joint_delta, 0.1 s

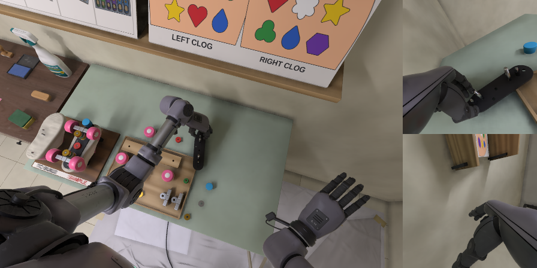R joints -26 0 136 123 21 -151, 444 -255 299, 75 -49 -44, 58 16 80, 96, tips 15 -12 123, 26 105 124, 5 106 125, -16 106 122, -40 102 103. L joints 11 6 83 40 -81 -61, 467 207 37, -9 -4 -99, -48 88 1, 27, tips 15 -26 124, 22 -69 126, 5 -68 125, -11 -40 66, -27 -38 60. Torso joints 602. Base. Head 33 69. Camera 207 30 869, 30 20 -93, 54 -84 0

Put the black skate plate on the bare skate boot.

Rm500500500r500500500 L500500500500500500498t500498500i500503500m500501500r500500500l500500500 B500500500 E499500
